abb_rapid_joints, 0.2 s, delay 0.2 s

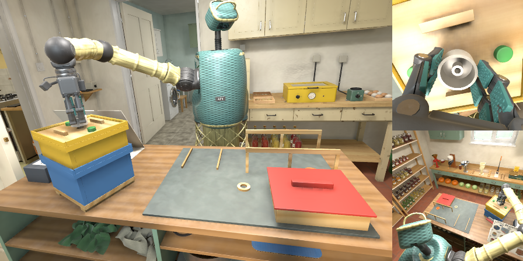R joints 134 54 45 80 -66 -87 -104, 795 -533 305, 0 0 -100, -87 -50 0, 56. Torso joints 609. Base. Camera 1518 -21 497, -94 -10 -34, -8 99 -7
MoveAbsJ [133.8,54.2,45.0,80.2,-65.6,-87.3,-104.3], vmax, fine, tool0;
g_MoveTo 56.0;
Set_torso [608.7];
Set_base [0.0,0.0,0.0];

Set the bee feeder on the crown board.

MoveAbsJ [133.3,54.4,44.6,80.6,-65.7,-86.5,-104.2], vmax, fine, tool0;
g_MoveTo 71.1;
Set_base [0.0,0.1,0.0];
